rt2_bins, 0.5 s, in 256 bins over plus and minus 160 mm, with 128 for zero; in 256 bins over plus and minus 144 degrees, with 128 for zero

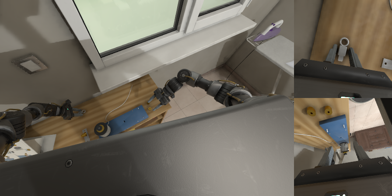R 387 -117 147, -20 72 -66, -96 -27 0, 60. L 511 433 16, 13 -44 -89, -96 -30 1, 35. Base. Camera 111 -15 850, 43 -10 -90, -24 -97 0

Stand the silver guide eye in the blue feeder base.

0 128 128 128 128 128 128 116 127 130 128 128 128 128 254 128 128 128
